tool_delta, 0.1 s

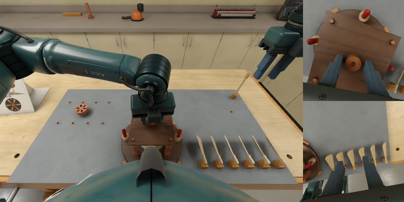R 335 222 314, 0 100 0, 100 0 -1, 33. L 1 353 243, -2 98 17, 100 0 10, 40. Base. Head 0 47. Camera 522, 0 73 68, 100 0 0

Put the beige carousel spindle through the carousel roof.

R518511495500502504499 L508491470500500501500
